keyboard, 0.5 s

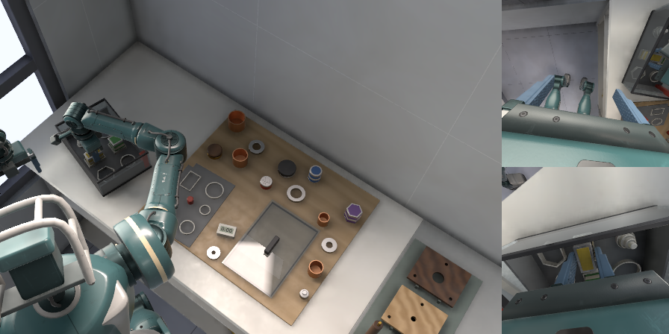R -460 1540 947, 1 100 0, -62 0 79, 34. L -600 1358 751, 0 100 0, 81 0 58, 110. Base. Camera 2386, 2 86 51, 100 -3 0

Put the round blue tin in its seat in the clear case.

R> d14 r56 e1 z23
